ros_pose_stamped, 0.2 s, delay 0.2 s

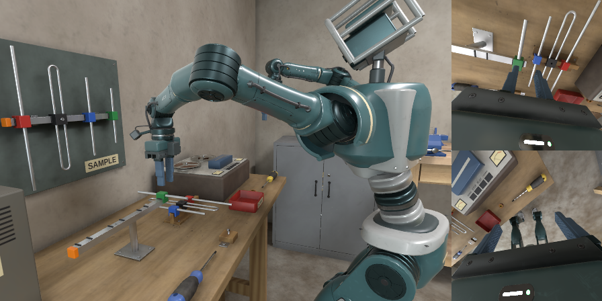R 457 -84 305, 0 0 -100, 0 -100 0, 110. L 420 469 149, 0 0 -100, 44 -90 0, 33. Base. Camera -249 823 366, 74 -65 -18, -67 -75 -2
right_pose: {position: {x: 0.4571, y: -0.0844, z: 0.3054}, orientation: {x: -1.000, y: 0.000, z: 0.000, w: 0.000}}
right_gripper: {position: 0.1100}
left_pose: {position: {x: 0.4200, y: 0.4695, z: 0.1491}, orientation: {x: -0.974, y: -0.225, z: -0.002, w: 0.001}}
left_gripper: {position: 0.0327}
base: {forward: 0.0000, left: 0.0000, turn_left: 0.000}

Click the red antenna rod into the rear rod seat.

right_pose: {position: {x: 0.4575, y: -0.0847, z: 0.3051}, orientation: {x: -1.000, y: 0.000, z: 0.000, w: 0.000}}
left_pose: {position: {x: 0.4581, y: 0.3901, z: 0.1189}, orientation: {x: -0.974, y: -0.226, z: -0.001, w: 0.001}}
base: {forward: -0.0001, left: 0.0000, turn_left: 0.000}
